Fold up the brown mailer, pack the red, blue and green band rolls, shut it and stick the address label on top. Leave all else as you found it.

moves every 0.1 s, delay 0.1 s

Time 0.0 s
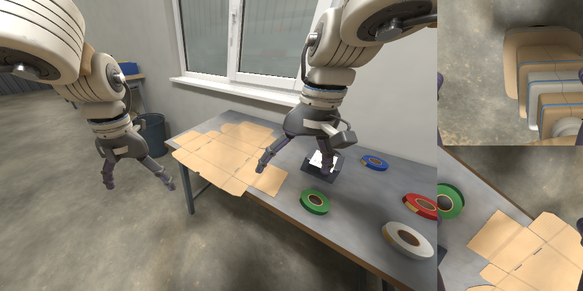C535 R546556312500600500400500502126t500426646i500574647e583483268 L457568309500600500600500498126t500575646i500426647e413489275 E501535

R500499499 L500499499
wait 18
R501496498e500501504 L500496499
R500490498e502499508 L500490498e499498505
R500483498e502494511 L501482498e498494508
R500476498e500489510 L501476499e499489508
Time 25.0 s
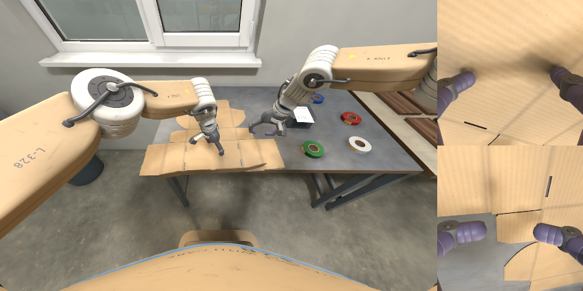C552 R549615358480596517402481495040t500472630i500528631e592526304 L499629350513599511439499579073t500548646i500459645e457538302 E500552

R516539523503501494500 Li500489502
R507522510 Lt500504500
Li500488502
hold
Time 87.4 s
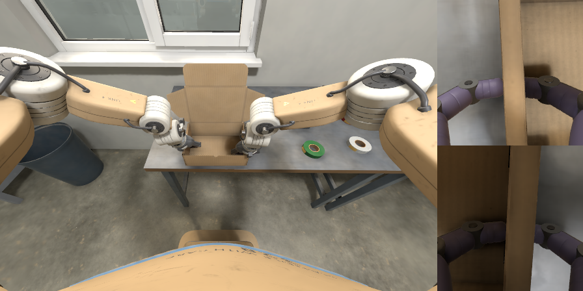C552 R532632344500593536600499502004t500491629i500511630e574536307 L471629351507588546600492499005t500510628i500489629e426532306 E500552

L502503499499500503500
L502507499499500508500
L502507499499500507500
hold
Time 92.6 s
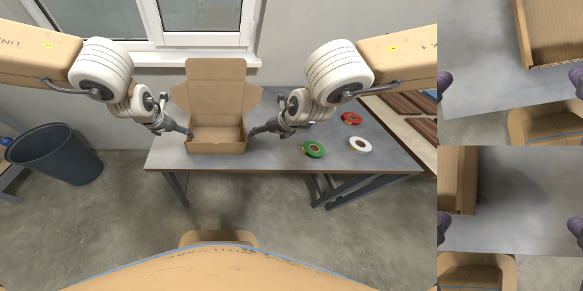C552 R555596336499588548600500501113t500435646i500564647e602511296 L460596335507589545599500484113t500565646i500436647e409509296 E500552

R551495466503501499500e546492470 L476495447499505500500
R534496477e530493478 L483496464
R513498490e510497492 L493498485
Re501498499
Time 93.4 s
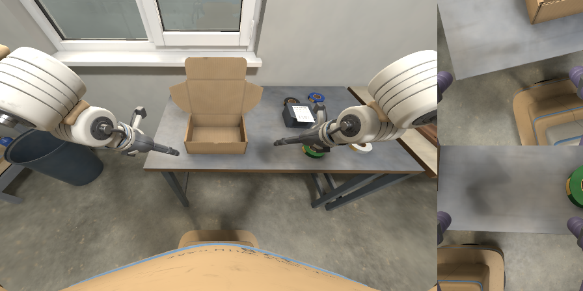C552 R569594328500586551600500500113t500435646i500564647e615508287 L454594321509589544598500480113t500566646i500436647e401506291 E500552

hold
R500498499 L500499499500500500500
hold
hold
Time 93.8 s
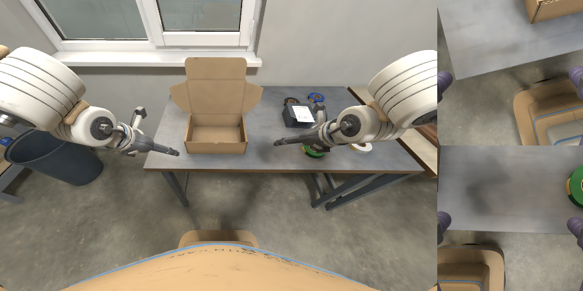C552 R569594328500586550600500500113t500435646i500564647e615508287 L454594321509590544598500479113t500566646i500436647e401506291 E500552

hold
B501499498
B504494492
B509488483
B514480473
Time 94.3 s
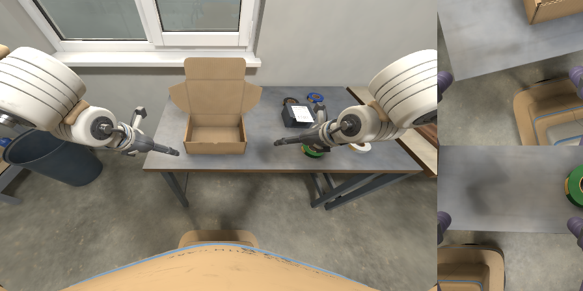C552 R569594328500586551600499500113t500435646i500564647e617508287 L454594321509589544598500479113t500566646i500436647e403506293 E500552

L502499500 B518474463
R502500499 B522467454
B526462446
B530455438
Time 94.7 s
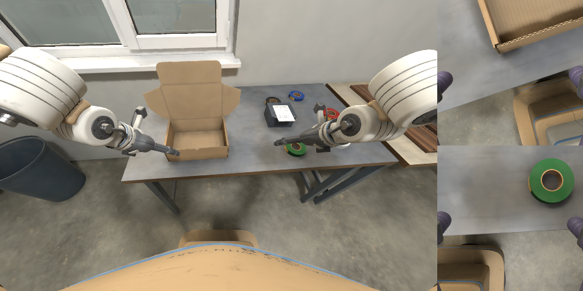C552 R569594328500586550600500500113t500435646i500564647e615508287 L454595321509590544598500479113t500566646i500436647e402506291 E500552

B531451433
B534447427
B537442421
B538440418
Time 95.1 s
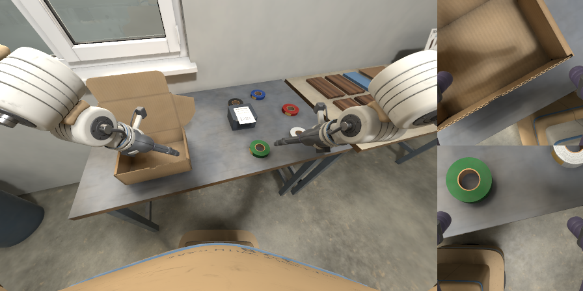C552 R569594328500586551600500500113t500435646i500564647e620508286 L454594321509590544598500479113t500566646i500436647e407506296 E500552

B538439416
B539438415
B539437415
B538438416
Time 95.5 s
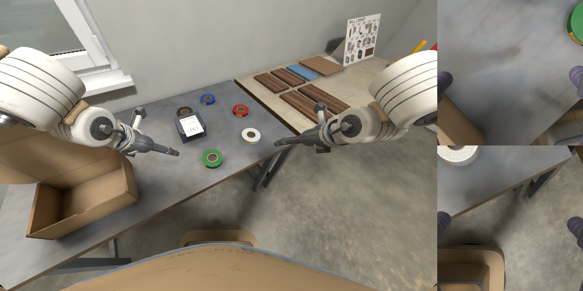C552 R569594327500586550600500500113t500435646i500564647e615508287 L454594321509590544598500479113t500566646i500436647e401506290 E500552

B538440417
B537442420
B535444424
B533448430
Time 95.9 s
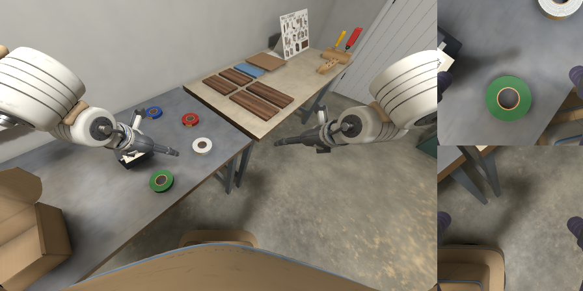C552 R569594327500586550600500500113t500435646i500564647e615508287 L454594321509590544598500479113t500566646i500436647e401506290 E500552

B531453435
B527460444
B523465451
B519471460
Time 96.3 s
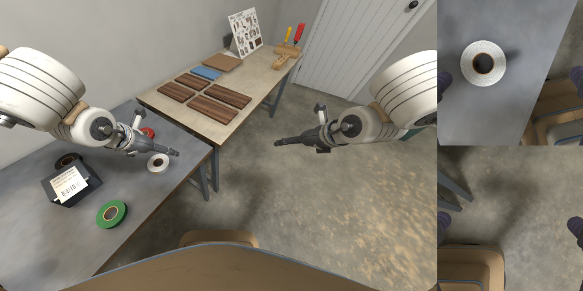C552 R569594327500586550600500500113t500435646i500564647e616508286 L453594320509590543598501479113t500566646i500436647e403506293 E500552

B516477467
B511484477
B506491487
hold
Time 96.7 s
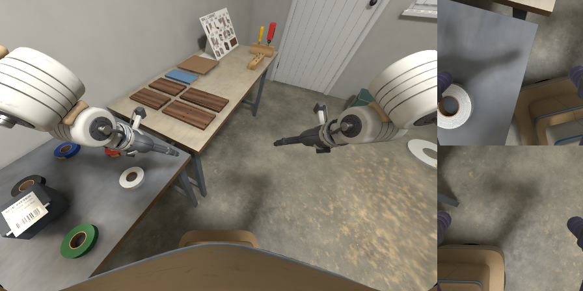C552 R569594327500586550600500500113t500435646i500564647e614508287 L453594321509590543598500479113t500566646i500436647e400506290 E500552

hold
hold
hold
hold
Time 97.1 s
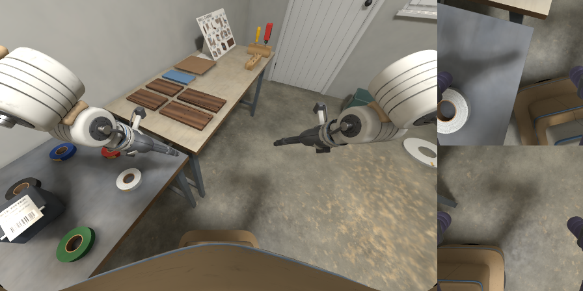C552 R569594328500586551600500500113t500435646i500564647e615508287 L454594321509589544598500479113t500566646i500436647e401506291 E500552

hold
hold
E502500
E517499
E545498
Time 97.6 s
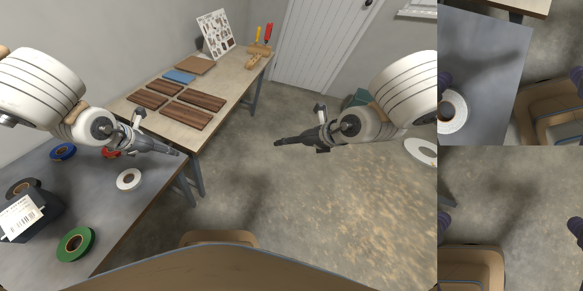C552 R569594327500586550600500500113t500435646i500564647e615508287 L454594321509590544598500479113t500566646i500436647e401506291 E500552

E579496
E605494
E614494
E602494
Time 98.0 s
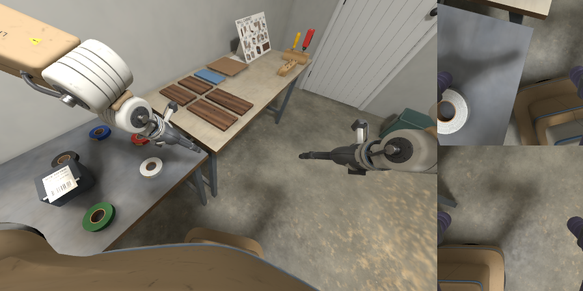C551 R591594308513586549597500475113t500435646i500564647e625508257 L478595331520590540589500455113t500566646i500436647e419507315 E515551

E572496
hold
hold
hold
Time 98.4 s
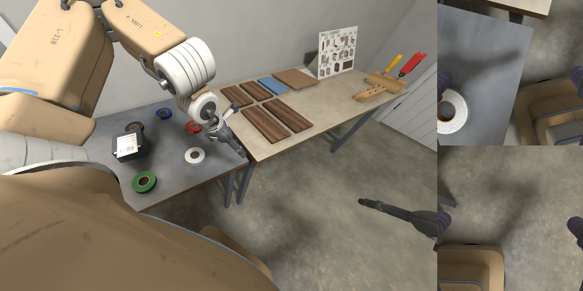C550 R612595273529586541582500443113t500435646i500564647e626509214 L513595333532590531568500427113t500566646i500436647e453507339 E535550

hold
hold
hold
L481499518500494500500
L462499536501488500500
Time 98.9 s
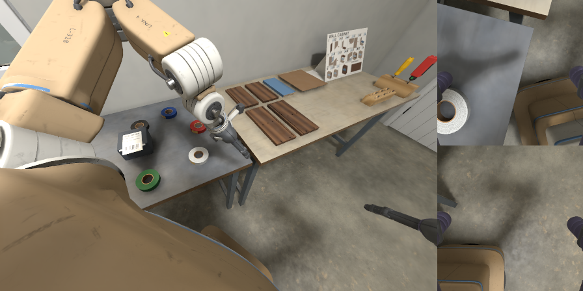C550 R612595271530586541581500441113t500435646i500564647e625509211 L515595334533590530567500426113t500566646i500436647e452508341 E536550

L451500546501485499500
L452500546501485499500
L453499546501485500500e448515494
L454499545502486500500e454513490
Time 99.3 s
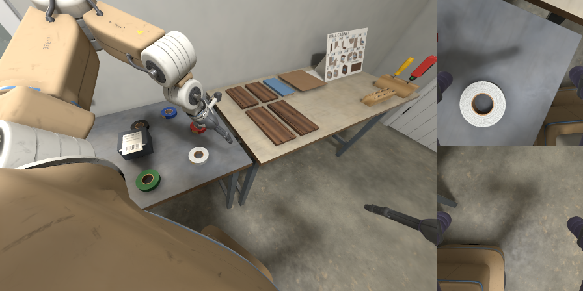C550 R612595270530586541581500441113t500435646i500564647e626509211 L498595350528589536580500439113t500566646i500436647e433513341 E536550

L455498545502485500500e459517490
L454499545502485500500e465517489
L454499545502485500500
L455499545502485500500
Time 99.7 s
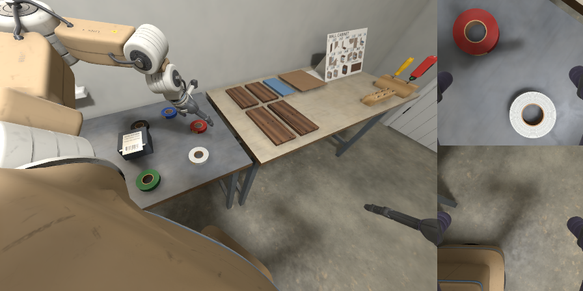C550 R613595271530586541581500441113t500435646i500564647e626509211 L477596372519588543591500459113t500566646i500436647e411522335 E536550

L455498545502485500500
L455498545502485500500
L455498545502485500500
L455498546502485500500
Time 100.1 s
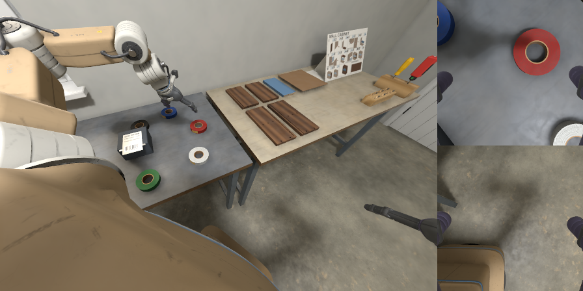C550 R613595271530586541581500441113t500435646i500564647e626509211 L460596389511588546597500477113t500566646i500436647e406526332 E536550

L456499546502485500500
L457502546502485500500
L464515540502485501500
L471526534502486501500
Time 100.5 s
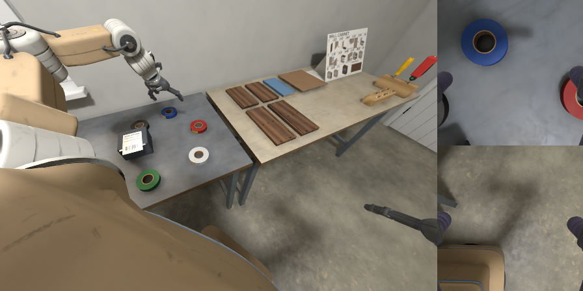C550 R613595271530586541581500441113t500435646i500564647e626509211 L438598410500588548600499501113t500566646i500436647e408528334 E536550

L486519520502491501500
L497505507502497500500
hold
hold
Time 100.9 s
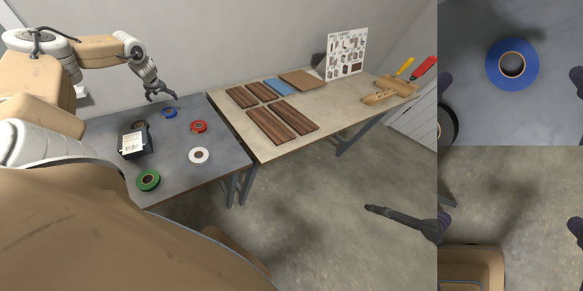C550 R613595270530586541581500441113t500435646i500564647e626509210 L432605417494587549599500512113t500566646i500436647e411529336 E536550

hold
hold
hold
L502498499
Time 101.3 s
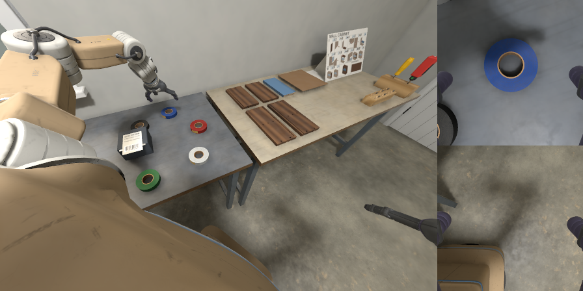C550 R613595270530586541581500441113t500435646i500564647e626509211 L432605417494587549599500511113t500566646i500436647e411529336 E536550

hold
hold
L500498498
hold
L499509502
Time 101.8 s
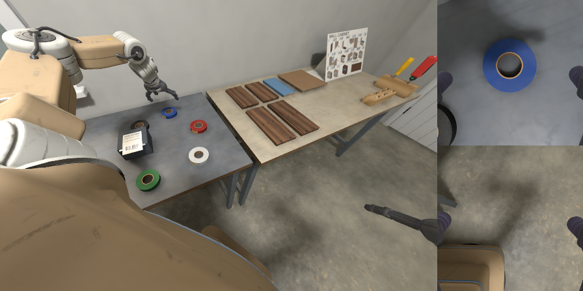C550 R613595270530586541581500441113t500435646i500564647e626509211 L433605417495587549599500511113t500566646i500436647e412529336 E536550

L498529510
L497546513
L498552510
L498543505t500487500i500512500
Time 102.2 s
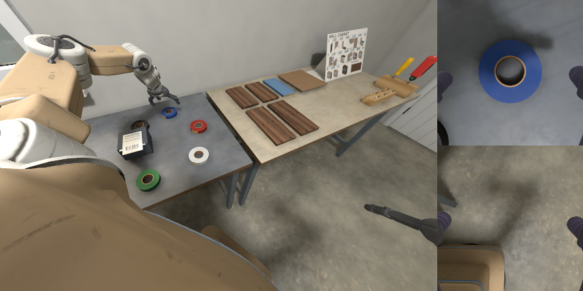C550 R613595271530586541581500441113t500435646i500564647e626509211 L432616421494587549599500511113t500566646i500436647e416534339 E536550

L499525501
L500509499i500512500
L500502498t500495500i500512500
Lt500497500i500512496
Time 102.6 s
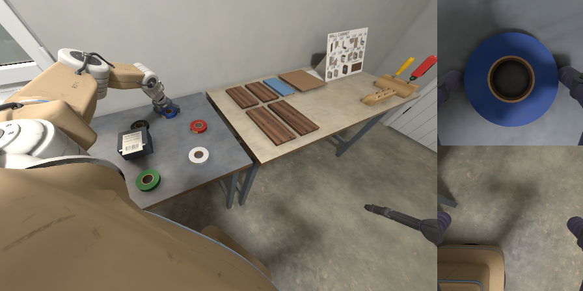C550 R613595270530586541581500441113t500435646i500564647e626509211 L432629423494587549599500511088t500553646i500448647e421541341 E536550

L500498498t500501500i500510494
Li500505501
Lt500493501i500510503
Lt500486501i500515503
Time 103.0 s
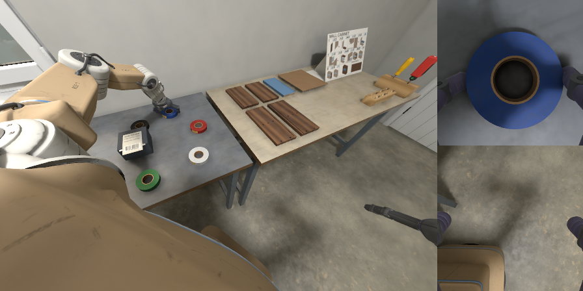C550 R613595270530586541581500441113t500435646i500564647e626509211 L432629423495587549599500511084t500555646i500454644e421541341 E536550

Lt500487501i500516500
Lt500482499i500523495
hold
hold
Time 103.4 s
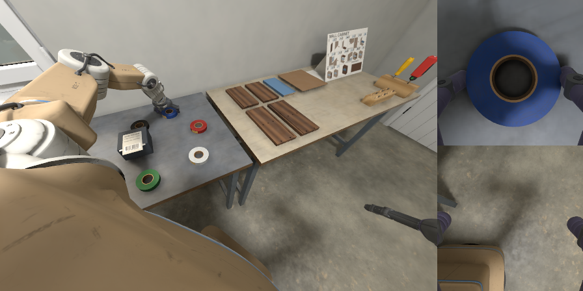C550 R613595270530586541581500441113t500435646i500564647e626509211 L432629423495587549599500511081t500553647i500455646e421541341 E536550

Lt500484499
hold
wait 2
L499497498
hold
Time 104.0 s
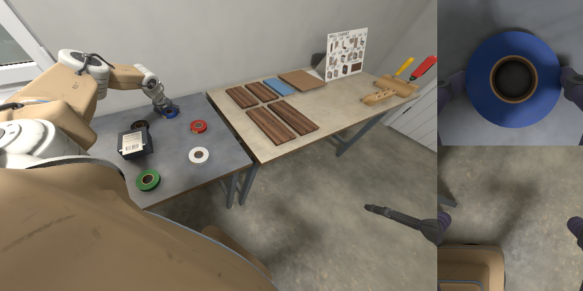C550 R613595270530586541581500441113t500435646i500564647e626509211 L431629423495587549599500511081t500553646i500455645e421540341 E536550

hold
hold
L501471496500504500500
L503446492500509500500
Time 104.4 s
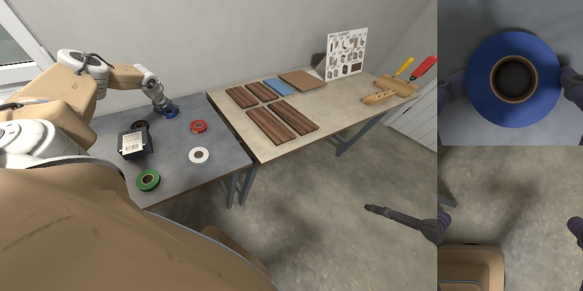C550 R613595270530586540581500441113t500435646i500564647e626509210 L431625422495587549600500509081t500553646i500455645e419538340 E536550

L506435486499512500500
L511438481499512501500
L523450472499512501500
L534464463499513500500
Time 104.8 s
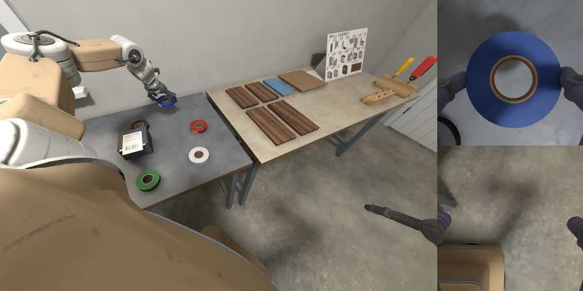C550 R613595270530586541581500441113t500435646i500564647e626509211 L435604417502587549600500495081t500553646i500455645e410531336 E536550

L540480456499512500500
L543489454499512501500
L545494453499512501500
L545496452498512500500
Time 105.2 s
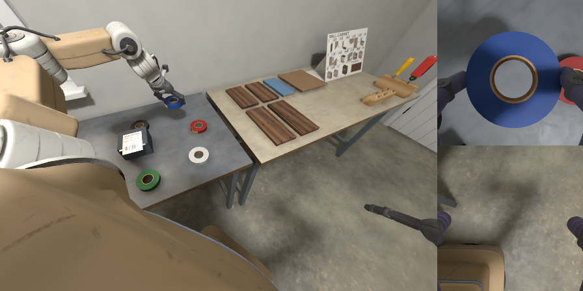C550 R613595270530586541581500441113t500435646i500564647e626509211 L454597397510587548597502476081t500553646i500455645e405529332 E536550

L546497451498513500500
L546496452498513500500
L547496451498513500500e521487511
L546496451498512500500e527485513
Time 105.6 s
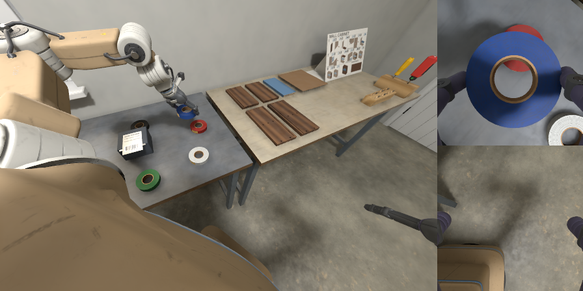C550 R613595271530586541581500441113t500435646i500564647e626509211 L473596378518588543591501459081t500553646i500455645e410526335 E536550

L546496451499512500500e532483514
L545497452499512500500e537483514
L545497452498513500500e543482512
L545497452498513500500
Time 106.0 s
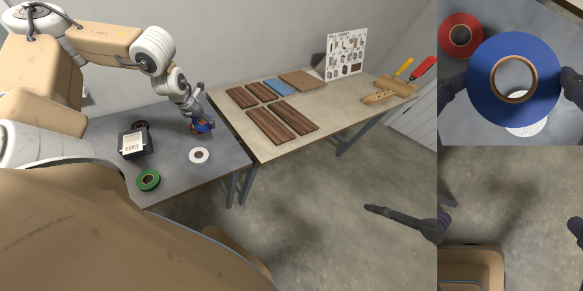C550 R613595271530586541581500441113t500435646i500564647e626509211 L489596362524589540584502446081t500553646i500455645e420520339 E536550

L545496452498513500500e554481506
L545497452498512500500e558476501
L545496452499512500500e560477496
L541497455499512500500e555485493
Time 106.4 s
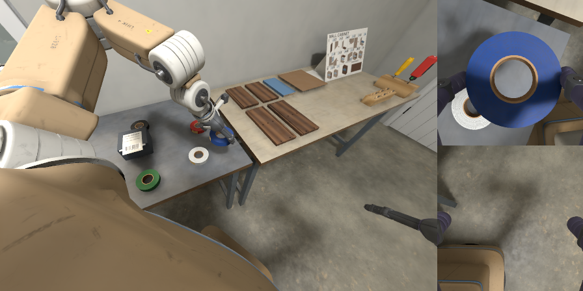C550 R612595271530586541581500441113t500435646i500564647e626509211 L508595343530589533574501432081t500553646i500455645e441512342 E536550

L527497470499508500500
hold
hold
hold
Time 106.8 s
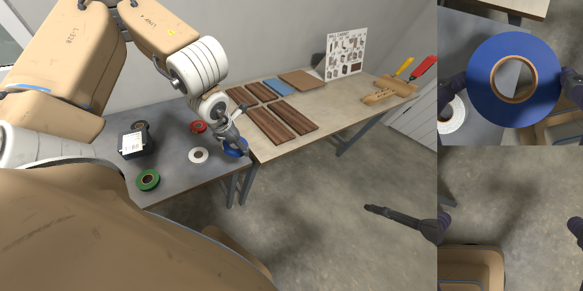C550 R612595271530586541581500441113t500435646i500564647e625509211 L517594333532590530567501426081t500553646i500455645e457507340 E536550

hold
L499499499
L499499500
L498499500
L498499500
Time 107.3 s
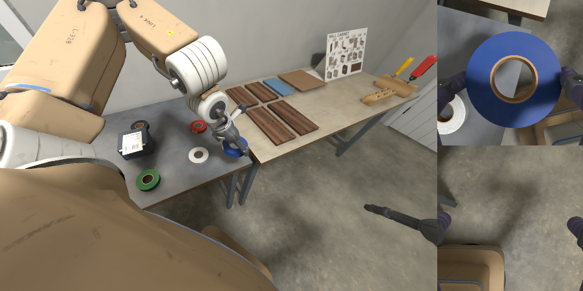C550 R612595271530586541581500441113t500435646i500564647e625509211 L517595333532590530567500426081t500553646i500455645e456507340 E536550

hold
hold
hold
B499501504
B498504511
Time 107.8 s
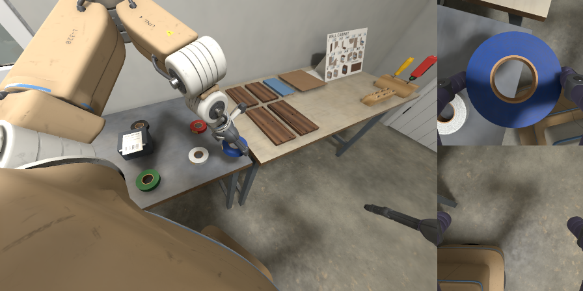C550 R612595271530586541581500441113t500435646i500564647e625509211 L517595333532590530567500426081t500553646i500455645e456508340 E536550

B496508520
B495511529
B493513536
B491516544
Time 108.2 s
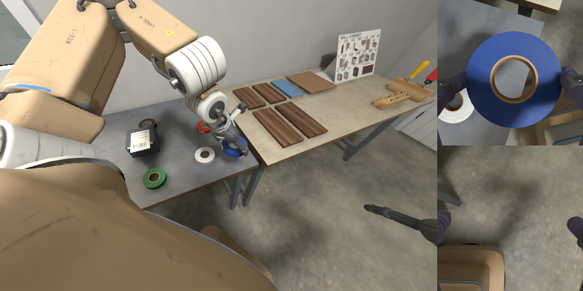C550 R612595271530586541581500441113t500435646i500564647e625509213 L516595333532590530567500426081t500553646i500455645e453508340 E536550

B490518551
B489521559
B487523565
B485526572
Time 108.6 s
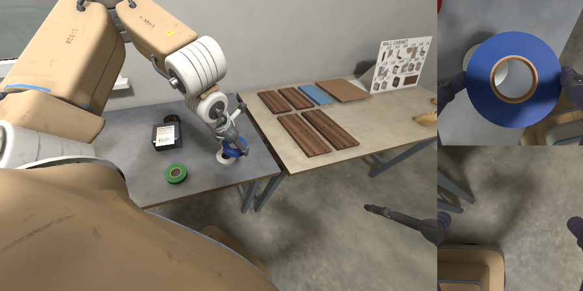C550 R612595270530586541581500441113t500435646i500564647e624509214 L516595333532590530567500426081t500553646i500455645e452508339 E536550

B484527577
B484528579
B483529582
B482531585
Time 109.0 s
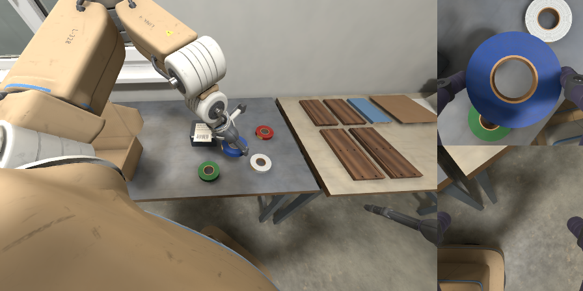C550 R612595270530586541581500441113t500435646i500564647e624509215 L516595333532590530567500426081t500553646i500455645e451508339 E536550

B482531586
B482531587
B482530586
B482530585
